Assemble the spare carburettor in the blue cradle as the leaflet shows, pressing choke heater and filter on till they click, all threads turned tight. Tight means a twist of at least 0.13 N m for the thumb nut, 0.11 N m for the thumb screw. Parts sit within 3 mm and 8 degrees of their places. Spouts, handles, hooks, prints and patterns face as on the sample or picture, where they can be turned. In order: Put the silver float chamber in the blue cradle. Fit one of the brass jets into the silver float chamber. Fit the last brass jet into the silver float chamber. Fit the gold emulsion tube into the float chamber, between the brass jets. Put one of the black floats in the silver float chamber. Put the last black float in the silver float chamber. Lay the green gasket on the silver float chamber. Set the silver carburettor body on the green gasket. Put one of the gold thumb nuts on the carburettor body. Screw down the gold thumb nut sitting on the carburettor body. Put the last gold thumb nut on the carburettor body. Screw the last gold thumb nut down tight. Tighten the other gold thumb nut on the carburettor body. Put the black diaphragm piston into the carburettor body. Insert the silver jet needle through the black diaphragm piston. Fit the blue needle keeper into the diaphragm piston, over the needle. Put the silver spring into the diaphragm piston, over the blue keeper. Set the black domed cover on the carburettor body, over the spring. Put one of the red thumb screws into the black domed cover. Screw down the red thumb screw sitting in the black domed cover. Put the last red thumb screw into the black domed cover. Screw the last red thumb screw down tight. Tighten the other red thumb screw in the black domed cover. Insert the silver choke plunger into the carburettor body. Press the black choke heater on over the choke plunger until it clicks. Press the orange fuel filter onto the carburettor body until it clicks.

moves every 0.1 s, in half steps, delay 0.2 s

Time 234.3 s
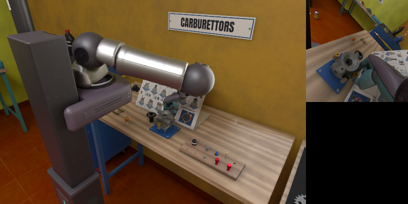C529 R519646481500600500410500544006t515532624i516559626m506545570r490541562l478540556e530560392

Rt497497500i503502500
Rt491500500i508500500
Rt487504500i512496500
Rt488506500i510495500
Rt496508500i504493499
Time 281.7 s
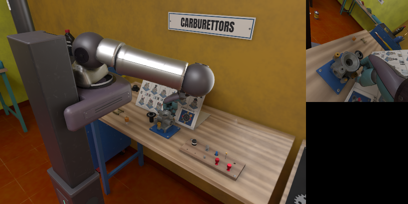C529 R519647481500600500410500544000t506537624i523557625m507544573r490540566l479540559e530560392

Ri497490496
Rt510511496
Rt509512496
Rt505497500i499504500
Rt504494500i499507500
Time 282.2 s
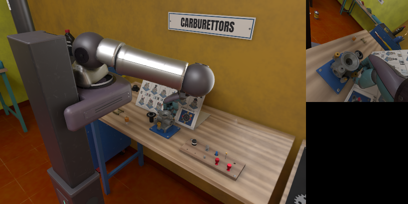C529 R519647481500600500410500544003t512534624i516559625m507544573r490540566l479540559e530560392

Rt501495500i500506500
Rt495498500i505503500
Rt489502500i511498500
Rt487506500i512494500
Rt491507500i508493500
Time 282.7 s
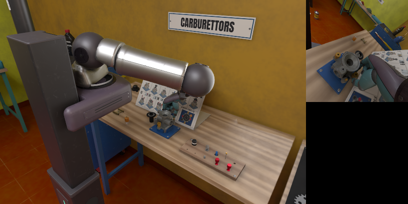C529 R519647480500600500410500544011t509529624i521565625m507544573r490540566l479540559e530560392

Rt499509499i501492499
Rt507511499i496489498
Rt510512498i493487496
Rt510506500i495492498
Rt510506499
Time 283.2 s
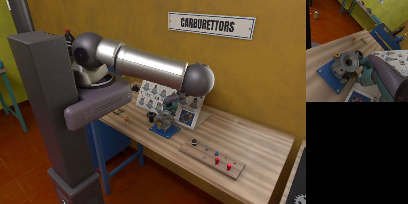C529 R519647481500600500410500544000t504538624i526555625m507544573r490540566l479540559e530560392

Rt511506499i497492497
Rt511507498i496492496
Rt512508497
Ri496491496
Rt512510497i496490496
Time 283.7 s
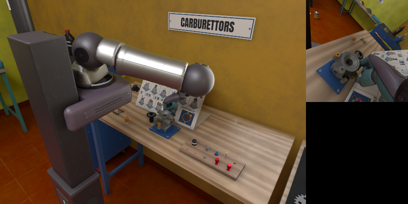C529 R519647481500600500410500544000t506536624i522558626m507544573r490540566l479540559e530560392

hold
Rt510511496
Rt506498500i499503500
Rt505495500i498506500
Rt504495500i499506500
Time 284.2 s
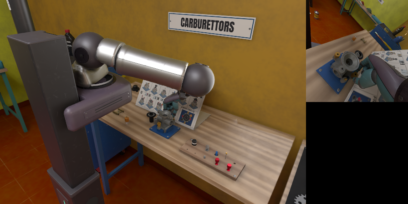C529 R519647481500600500410500544004t512533624i516560625m507544573r490540566l479540559e530560392

Rt498497500i503504500
Rt491500500i509500500
Rt487505500i512495500
Rt488507500i510493500
Rt496508500i504492500
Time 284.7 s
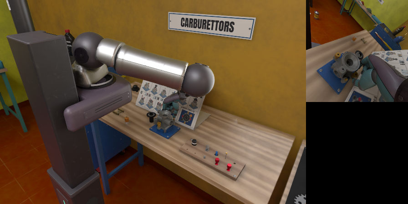C529 R519647480500600500410500544009t507530625i524563626m507544573r490540566l479540559e530560392

Rt504510499i497490498
Rt510512498i493487496
Rt511507499i494491497
hold
Rt510506499i497492497
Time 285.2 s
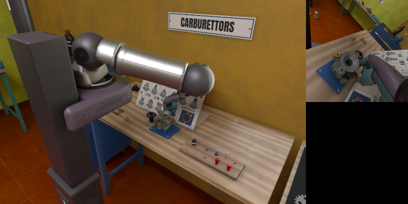C529 R519647481500600500410500544000t504539624i525556625m507544573r490540566l479540559e530560392

Rt511506498i497492496
Ri496492496
Rt512507497i495492496
Rt512508497
Rt513509497i497490497
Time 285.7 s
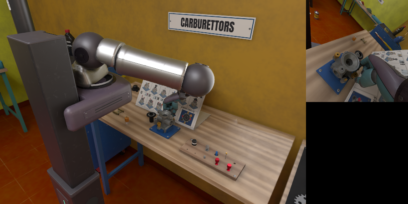C529 R519647481500600500410500544000t506537624i521558625m507544573r490540566l479540559e530560392

hold
Rt508510497
Rt507505499i500495498
Rt507497500i499504499
Rt507493501i498507500
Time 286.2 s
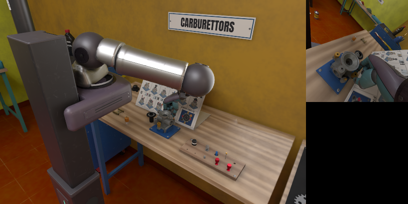C529 R519647481500600500410500544002t509534624i517558626m507544573r490540566l479540559e530560392

hold
Rt501497500
Ri500501500
Ri501501500
Ri500501500
Rm500500501
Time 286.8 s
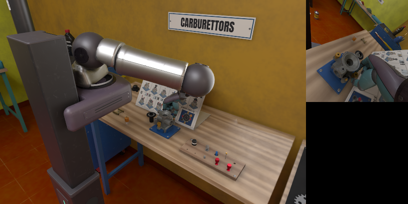C529 R519647480500600500410500544012t515528624i515565626m507544573r490540566l479540559e530560392

Rl500499500
Rt500498500i500503500
R498486498t500497500i500504500l500499501
R498468498i500503500e501488494
R498454498e499482488
R498452500
R498464500
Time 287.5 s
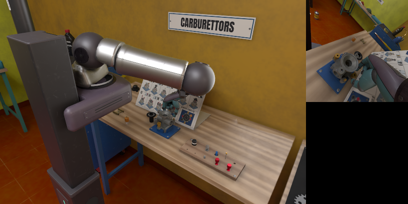C529 R519642480500600500410500544017t515525624i515569626m507544574r490540566l478539560e530558391

R498480500
hold
hold
hold
Rt500499500i500501500
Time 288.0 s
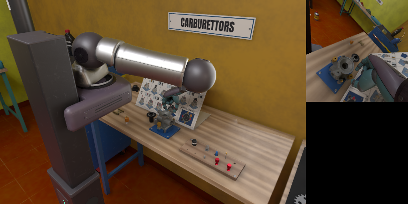C529 R519638480500600500410500544017t515525624i515569626m507544574r490540566l478539560e530556390

Rt500494501i499507501
Rt500482502i499520501
Rt500471500i500530499
Rt500471498i501527497
Rt500480497i501516497
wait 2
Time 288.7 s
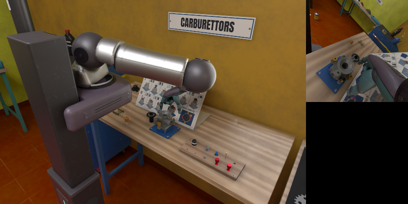C529 R519638480500600500410500544068t515490624i515604624m507544574r490540566l478539560e530556391

hold
R500502498t500508502i500493502
R500506498498498502500t501512502i500489502
R500512500495496503500t500514501i500486501
R498516500491494504500t500510497i500488495
R500520502489494504500t500509492i500490490
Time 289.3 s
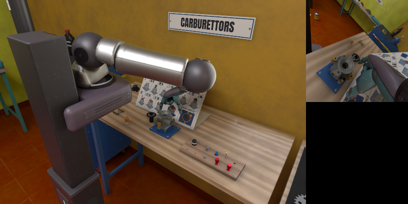C529 R519639480499600499410500544058t515497625i515596626m507544574r490540566l478539560e530557392

R498522500487492505500t500511485i500489483
R500522500489490504500t501510485i501490487
R498522500491488504500t501511490i501490493
R498520500493486504500t501512495i501490498
R498520500492486502500i501495499
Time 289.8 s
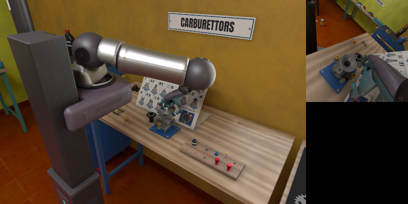C529 R520643480496599491408500538030t516515609i516576608m507544574r490540566l478539560e532558400

R498518498492486502500t500502499i500496500
R498516498494486501500t500499500i500498500
R498512498494488501500t500499500
R498510500496490501500t500502500
R498508500496492501500i500497499m500500499r500500499l501500499
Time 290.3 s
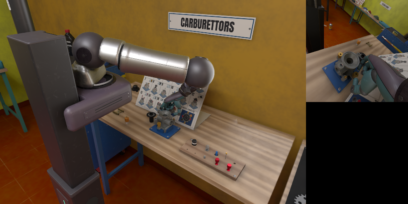C529 R519648480495599485404500528018t517523606i517568608m507544574r490540566l478539560e533560407

R498508500496492501500t501502500i500500501m499500500r499500500l501500500
R498506498496494501500i500501500
R498506498498494500500e500508510
R498504498498496500500e500508508
R498504500498496500500e500506508
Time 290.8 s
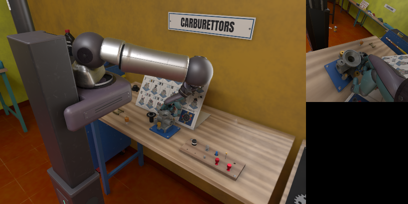C529 R519650480495598482403500522015t517526606i517567608m506544574r490540566l479539560e533560410

R498504500e500504508
R498504500498498500500e500502508
Re499502504
hold
hold
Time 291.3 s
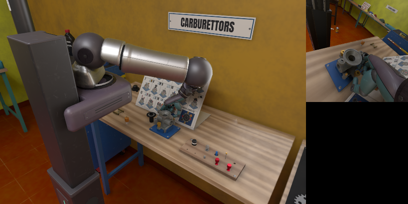C529 R519651480495598480402499520015t518526606i517568607m506544574r490540566l479539560e533561412

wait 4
R498498498500498498500
R497498497t500505500i500495500
hold
Ri501495500
Rt500502500i501495500
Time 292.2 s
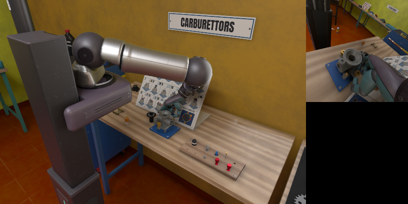C529 R519651480496598480402500519011t518528606i517566608m506543574r490540566l479539560e533561412

Ri501495500
Rt500502500i500495500
Rt500502498i500496498
Rt501511494i502489493m501500497r500500497l500500498
Rt502519490i504483488
Rt502520488i504480486m500500497l501500497
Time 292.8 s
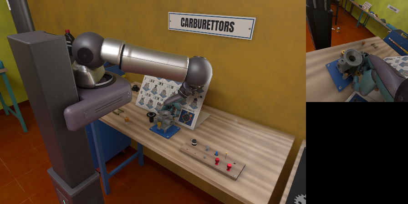C529 R519651480496598480402500519005t518532606i518560608m506543573r490540565l479539559e533561412

R500500500500502500500t502519490i504481488m500500497r500500497
R500500500500512500500t501514493i503485491m500500497l501501497
R500500498500522500500t501511495i502487493m500500497r500500497
R500500498500530500500t501514493i502485491m500500497r500500497l500500498
R500500498500532500500t502516491i503482489m500500497l500500498
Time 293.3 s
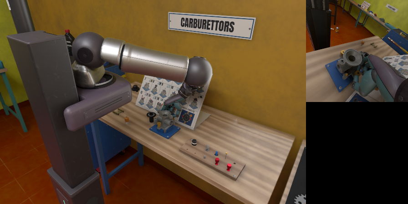C529 R519651480495598480403500523005t518533606i519560608m506544568r490540561l479540555e533561411

R500500498500532500500t503518490i501481487m500500497r500501497l500500498e495504466
R497498497500532500500t504520488i499479485m500500497l500501498
R500500500500532500500t506523487i503477483m500501498
R500500500500532500500t506524484i505476481r500501499l500501499e493504467
R500500500500532498500t506524484m500501499l500501499
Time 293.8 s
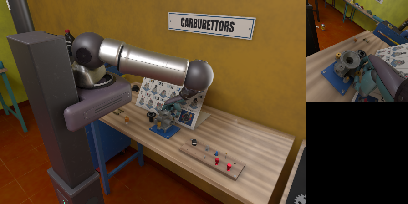C529 R519650480490598481411500545004t516533606i519560609m506544564r490541557l478541552e532562404

R500500500500532498500r500501499
R500500498500532498500
R500500498500532500500e488508464
R500500498502522500500r500501499
hold
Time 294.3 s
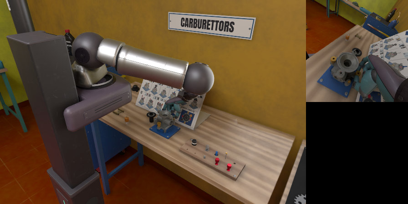C529 R519650480486598484426501567005t516533607i518560609m506545562r490542556l478542551e531561396

hold
hold
Rt503513493i503486492
Rt499500500i500499500
Rt499498500i499502500
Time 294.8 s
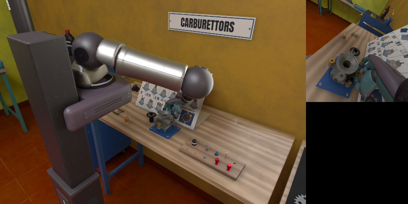C529 R519651480486598486429500570005t517533607i520560609m506545562r490543556l478542551e530563393

Rt499495500i498504500
Rt500492500i499508499m500499503r500499502l500499501
R498500500t500494500i498508498m500499507r500498506l501497503
Rt500498500i498504499m500499508r500499505l500499504
Rt501501500i499500500m500500506r500499503l500499503
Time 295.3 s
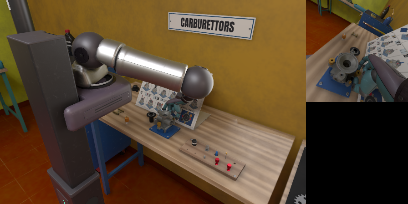C529 R519651480486598486429500571014t516526607i518567608m506544564r490542557l478541552e530563393

Rm500500505r500500502l500500502
Rr500500502l500501503
Ri500499500r500500502l501500503
Rr500500502
Rr500500502
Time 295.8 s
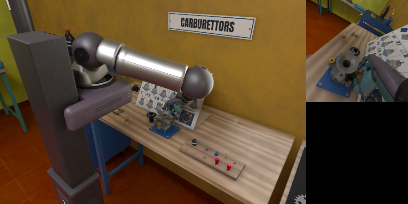C529 R519651480486598486429500571014t517526607i517568608m506543574r490541563l478540558e530563393

Rr500500502l500500501
R498498500500494500500l500500501
R498498500500480500500r500500501
R498500500500470500500
R498500500500464500500
R498500500500462500500
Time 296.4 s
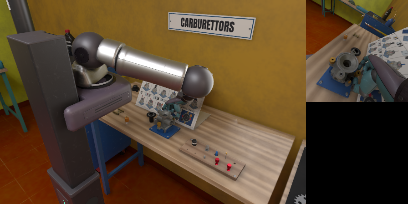C529 R519651480487598484423500564014t517526607i517568608m506543574r490541565l479539559e531563396

R496498501500460500500
R496498501500460498500
R498498498500462498500
R498498498500462500500e507498541
R498500498498462500500
